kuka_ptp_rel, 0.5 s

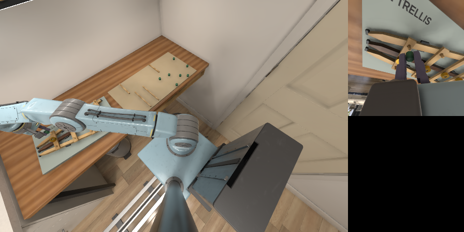R joints -38 73 13 28 -42 96 -17, 605 477 959, 0 -1 -100, 54 -84 1, 15. Torso joints 580. Base. Camera -17 140 1546, 30 -32 -90, -72 -69 0

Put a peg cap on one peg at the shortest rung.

PTP_REL {A1 0.22, A2 1.05, A3 0.33, A4 -0.23, A5 0.52, A6 -1.06, A7 0.24}
GRIP(0.4)
